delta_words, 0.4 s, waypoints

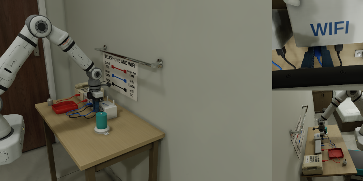R -233 550 1216, 0 100 -1, 58 0 -81, 14. Base. Camera 598, 0 33 94, 100 -1 0

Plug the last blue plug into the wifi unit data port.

R right 6 away 4 tipaway 0 close 14 B500500500
